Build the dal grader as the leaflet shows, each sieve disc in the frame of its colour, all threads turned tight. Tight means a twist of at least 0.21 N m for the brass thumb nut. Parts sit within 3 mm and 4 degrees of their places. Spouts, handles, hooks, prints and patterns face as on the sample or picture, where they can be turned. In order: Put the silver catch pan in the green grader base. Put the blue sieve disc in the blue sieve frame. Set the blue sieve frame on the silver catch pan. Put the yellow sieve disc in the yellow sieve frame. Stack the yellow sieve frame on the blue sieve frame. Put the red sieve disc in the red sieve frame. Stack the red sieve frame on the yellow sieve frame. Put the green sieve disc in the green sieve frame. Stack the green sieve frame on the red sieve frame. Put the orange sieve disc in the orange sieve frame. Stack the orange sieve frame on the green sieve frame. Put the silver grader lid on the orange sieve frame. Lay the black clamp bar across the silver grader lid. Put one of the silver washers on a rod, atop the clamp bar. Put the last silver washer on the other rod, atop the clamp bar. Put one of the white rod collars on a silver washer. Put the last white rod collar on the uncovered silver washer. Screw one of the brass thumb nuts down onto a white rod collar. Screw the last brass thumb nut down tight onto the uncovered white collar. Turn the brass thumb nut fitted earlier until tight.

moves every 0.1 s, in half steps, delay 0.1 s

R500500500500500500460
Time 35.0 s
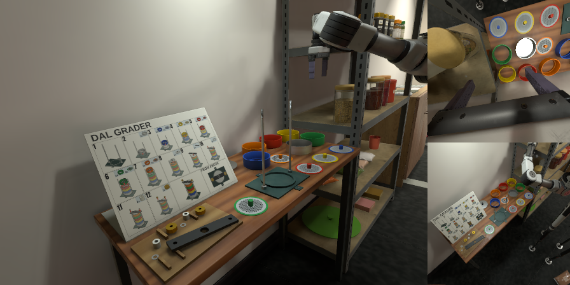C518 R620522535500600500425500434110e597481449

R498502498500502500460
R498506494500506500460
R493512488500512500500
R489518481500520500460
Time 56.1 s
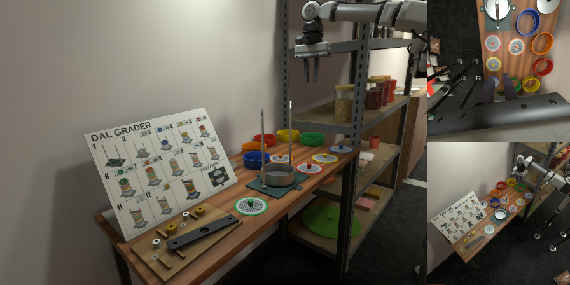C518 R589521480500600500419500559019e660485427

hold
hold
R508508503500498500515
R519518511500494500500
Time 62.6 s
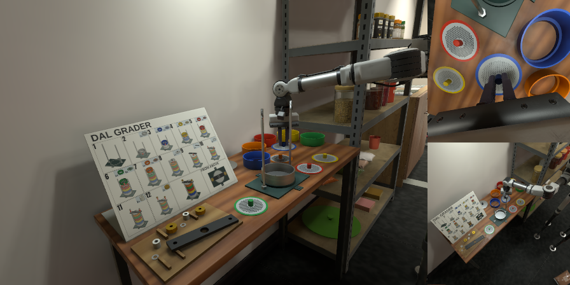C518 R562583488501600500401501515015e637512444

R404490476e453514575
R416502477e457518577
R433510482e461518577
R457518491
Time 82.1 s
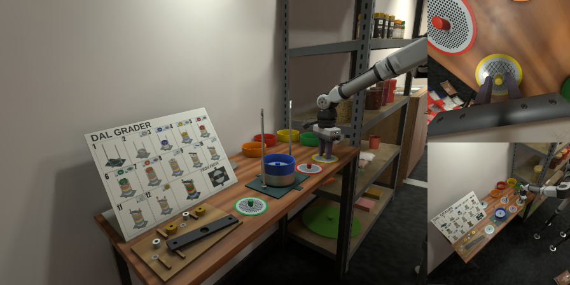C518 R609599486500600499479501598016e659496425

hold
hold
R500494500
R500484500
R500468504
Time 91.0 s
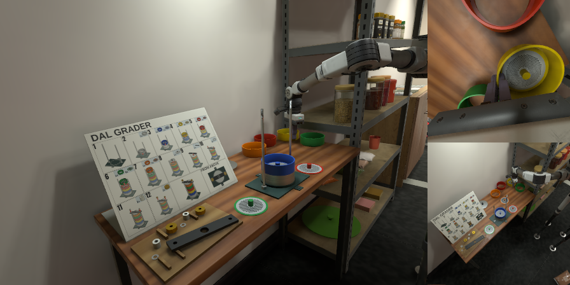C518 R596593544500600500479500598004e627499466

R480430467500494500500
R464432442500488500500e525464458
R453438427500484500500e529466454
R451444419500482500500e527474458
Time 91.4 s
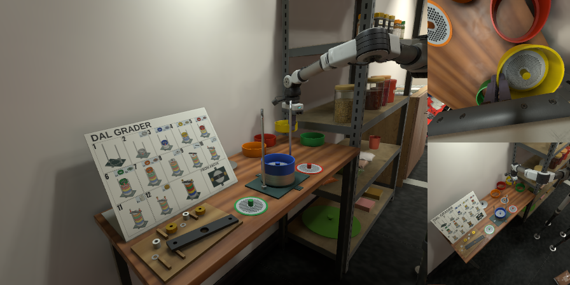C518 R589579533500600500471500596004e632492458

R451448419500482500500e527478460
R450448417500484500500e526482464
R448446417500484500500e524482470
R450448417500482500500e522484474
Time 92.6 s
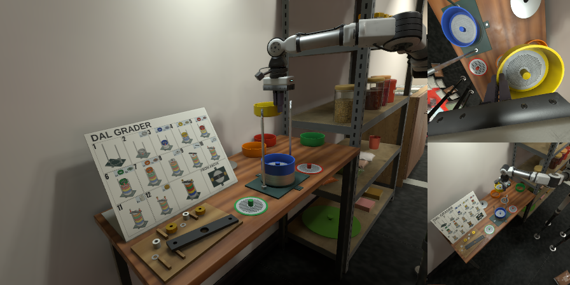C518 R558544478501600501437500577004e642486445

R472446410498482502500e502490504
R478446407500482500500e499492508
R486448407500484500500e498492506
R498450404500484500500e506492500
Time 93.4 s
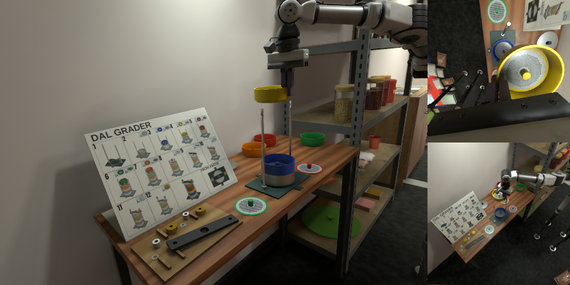C518 R558528438500600500420500560004e647483440

R509598479500498500500e518536463
R502610494e508542471
R500610498e503544478
R500610500
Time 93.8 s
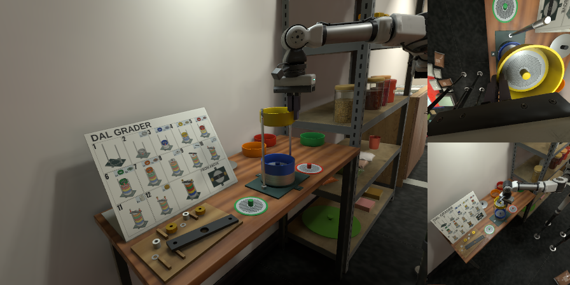C518 R559550435500600500419500559004e649491434

R500602500
R500590500
R500570500e496528496
R500546500e500516498
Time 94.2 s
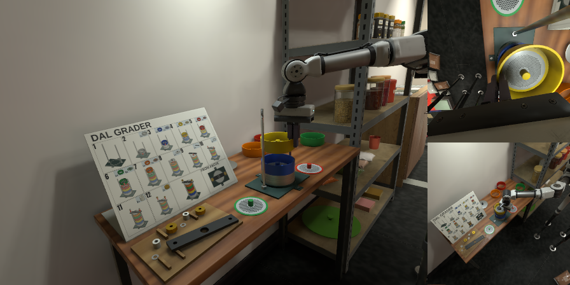C518 R559570435500600500419500559004e649501431

R500524500
hold
hold
hold
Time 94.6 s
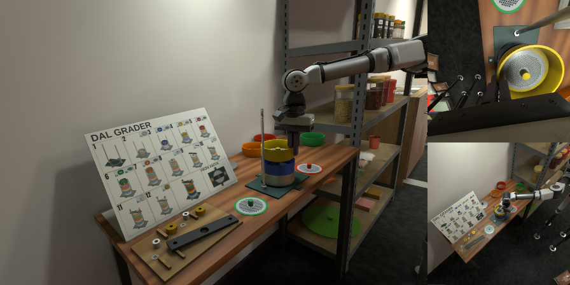C518 R559573435500600500419500559004e649502431

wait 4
R498502500
R498506502
R498508502
R498510500
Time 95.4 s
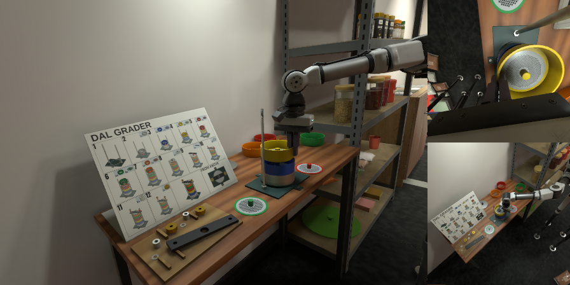C518 R559574436500600500419500559004e649503431

R500510500
R500510500
R500508500
R500508500
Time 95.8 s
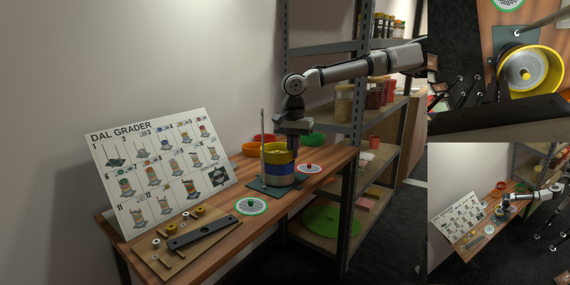C518 R559576436500600500419500559004e648504431

R500506500
hold
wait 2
R500500498
R500502498
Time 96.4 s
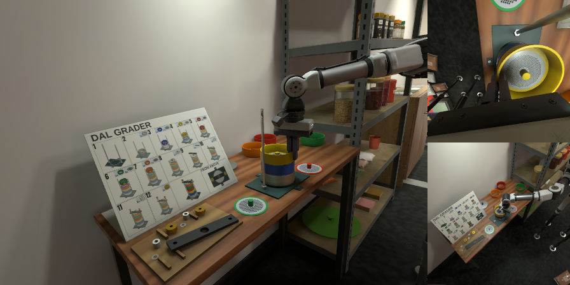C518 R559577436500600500419500559004e648505431

R500502500
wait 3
R500502500
hold
hold
R500502500500500500530
hold
hold
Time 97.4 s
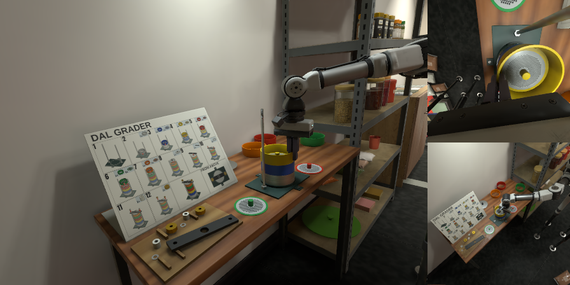C518 R559578436500600500419500559004e648505431

hold
R500502500
hold
R500494500
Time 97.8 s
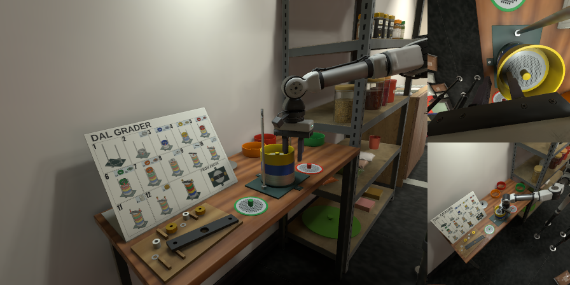C518 R559578436500600500419500559034e648505431

R500482500
R500464500
R500444500e502468504
R518452507502494498500e516464493
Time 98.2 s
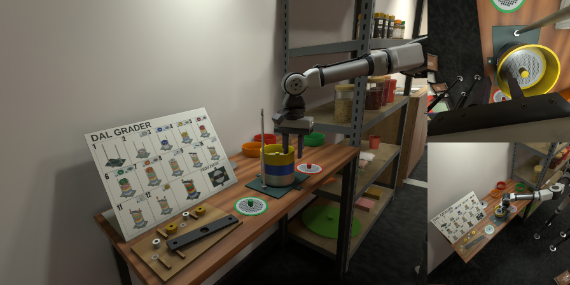C518 R559573436500600500419500559034e649502431

R551484521506482496500e538472471
R574518529508474495500
R582538533510470495500
R583548539512468495500e555504458
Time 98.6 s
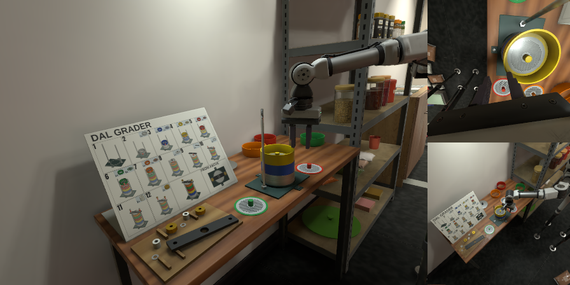C518 R570571440502600504412500547034e660498423

R579554545512468495500e552506465
R566552556512470495500e536508476
R543550571512472497500
R517546575510476497500
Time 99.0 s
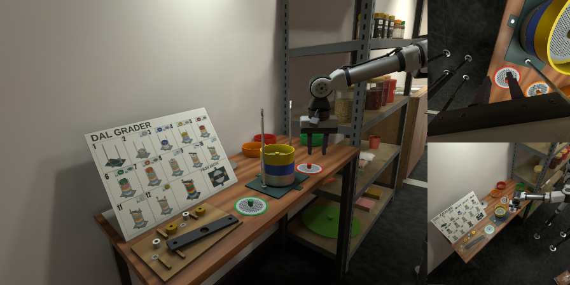C518 R586582451503599513403500525034e668500418

R494542567506484498500
R487536549504490500500
R492528525
R497520508
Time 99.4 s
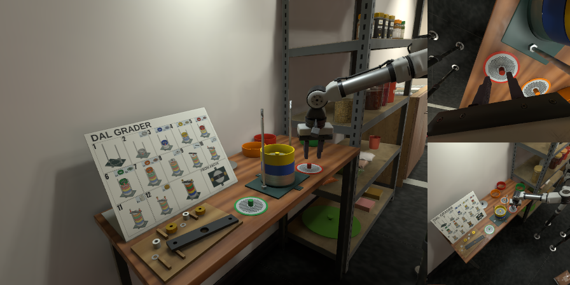C518 R585590464502598517401500514034e663505419

hold
R500502500
hold
hold
hold
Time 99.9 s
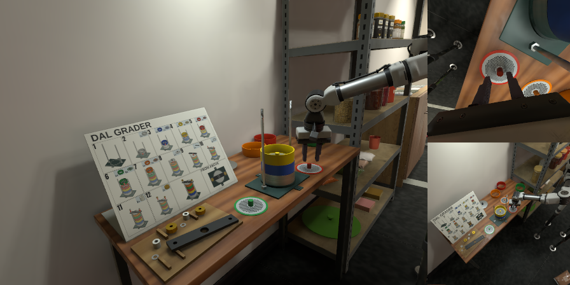C518 R585592464502598518401500514034e663506420

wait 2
R498506502
R496514504e488502507
R496524504
R496528504
R498524502
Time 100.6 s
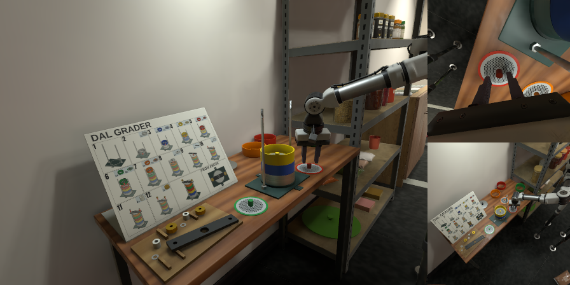C518 R585596465502598518401500514034e661508420

R500518500
hold
hold
R500500500
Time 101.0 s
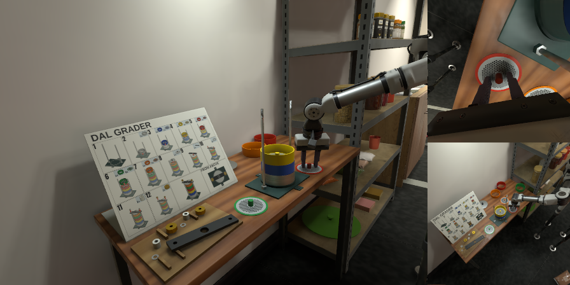C518 R584599465502598518401500514034e661509421

hold
R500500500500500500466
hold
hold
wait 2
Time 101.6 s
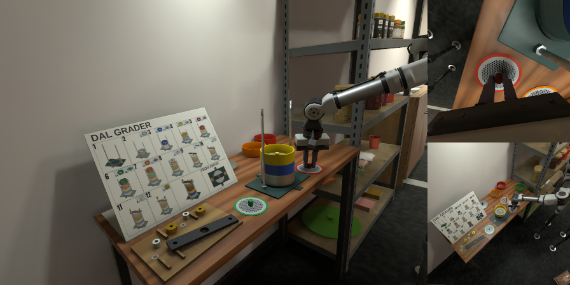C518 R584599465502598518401500514015e661509420

hold
R500498500
R500488500
R500474504
R501464522
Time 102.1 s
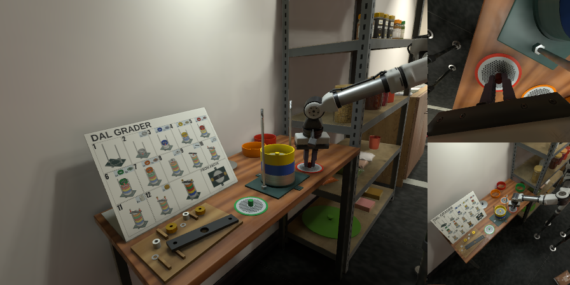C518 R585596465502598517401500514015e662508420

R501460548500498500500e485472513
R501468578e473472522
R500480598500498500500e462480531
R497486608500496500500e452488539
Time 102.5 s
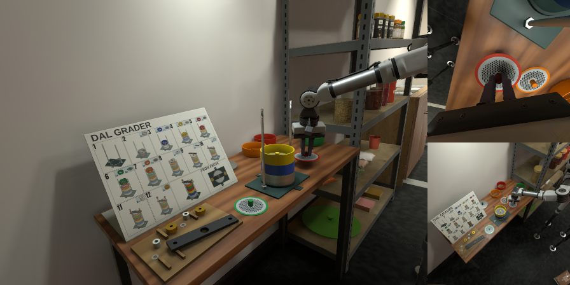C518 R585589480502598517401500513015e657503424

R491486611e449490545
R485486609502498500500e445494552
R479486608502496500500e446496556
R471486606e442502564
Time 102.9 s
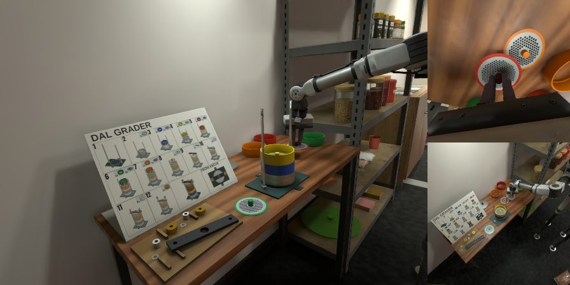C518 R582586504502598518401500510015e645501436

R465486605500496502500e443500572
R457486601e445502578
R450486597e449510580
R446486594502496500500e451516583
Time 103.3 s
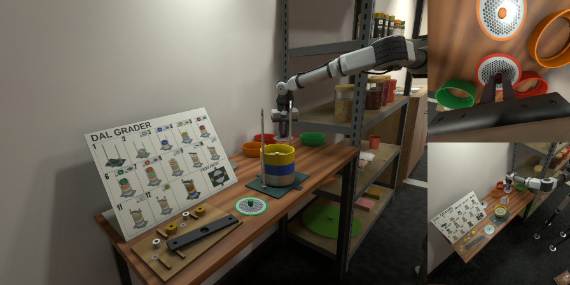C518 R572583529502598518400500508015e633502452

R444488590e456514589
R447496580500496502500e463518585
R454506565e471520576
R469516540
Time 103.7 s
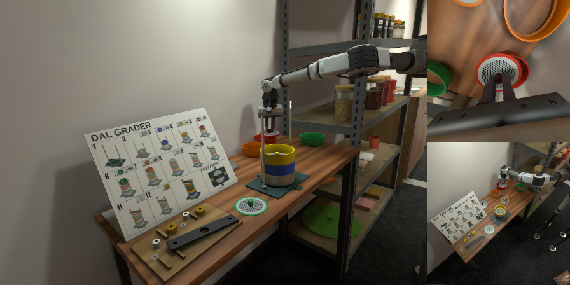C518 R562583544501598518400500506015e625506471

R485520517
R494514504
hold
hold
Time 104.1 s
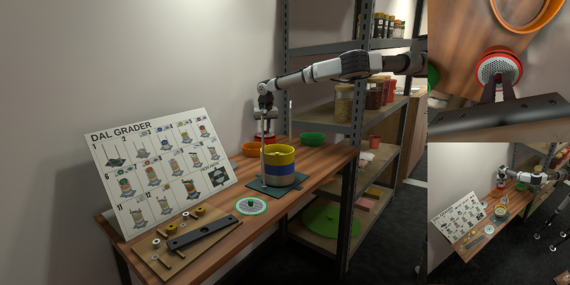C518 R560586546501598518400500506015e624508474

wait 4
R500502502
R498504504498500500500
R496506504
R496508502
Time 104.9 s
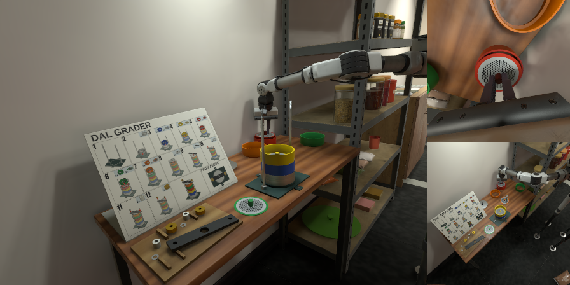C518 R560586547501599517400499506015e623509475

R498512500
R500512500
R500510500
R500510500
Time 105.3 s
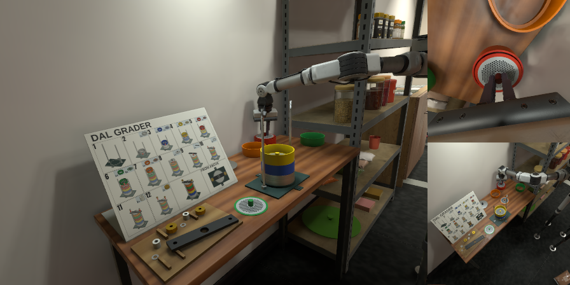C518 R560589547501599517400500506015e623510476

R500510500
R500510500
R500510500
R500512500
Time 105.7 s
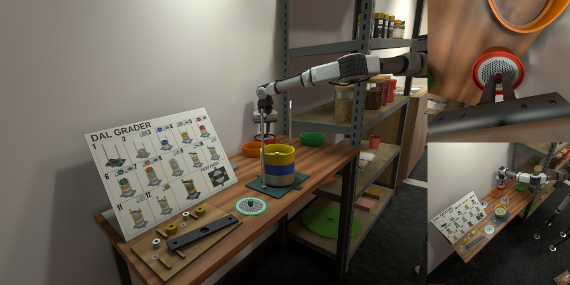C518 R560591547501599517400500506015e623512476

R500512500
R500510500
R500510500
R500510500
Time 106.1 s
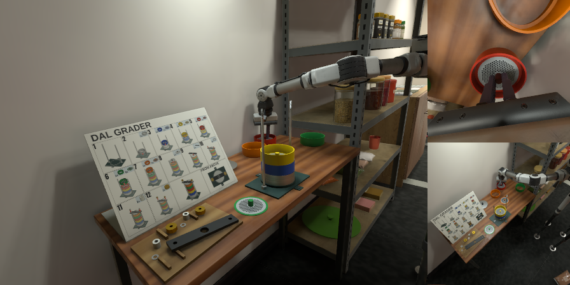C518 R560593547500599517400499506015e623513476

R500510500
R500510500
R500510500
R500510500e498498504
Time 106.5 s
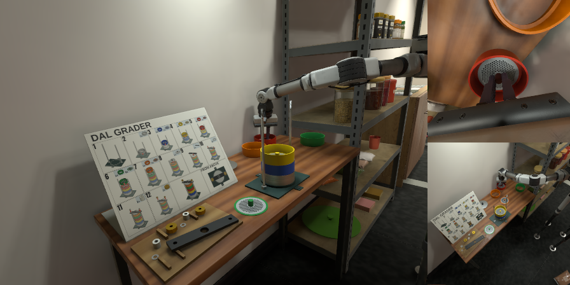C518 R560596547500599517400499506015e623515476

R500508500
hold
hold
hold
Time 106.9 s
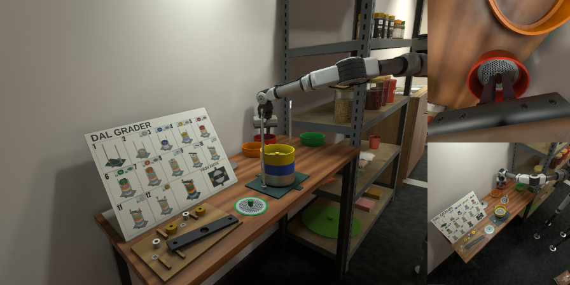C518 R560596547501599517400500506015e623514477

R500504500500500500510
R500504500500500500507
hold
hold
R500494500
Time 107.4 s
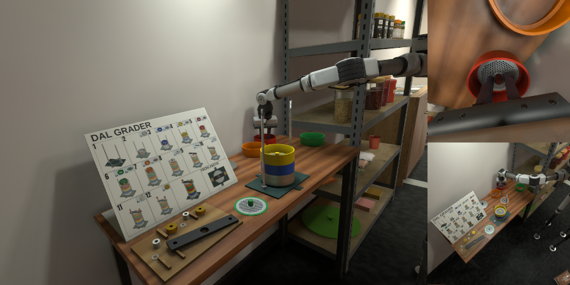C518 R560597547501599517400500506022e623515477

R500484500
R500466500
R500446500
R506444498498506500500
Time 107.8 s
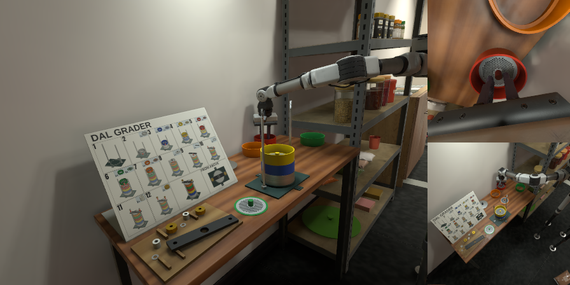C518 R560590547501599517400500506022e623511476

R515460491494518500500e504468494
R523480484490528501500e504472494
R525492482488532501500
R525498482490532503500
